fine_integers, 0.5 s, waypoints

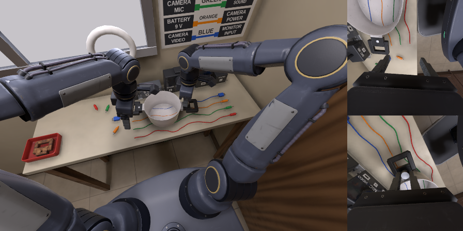R 413 -216 899, 0 0 -100, -83 55 0, 24. L 381 33 954, 4 17 -98, -96 28 1, 84. Camera 39 -24 1410, 52 -18 -83, -33 -94 0
41260,-21645,89922,-14885,27636,-29,2352,38076,3313,95365,-17971,24034,1632,8399

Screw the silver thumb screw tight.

41264,-21650,89963,3487,31224,-41,0,38081,3310,95366,-17969,24035,1629,8399
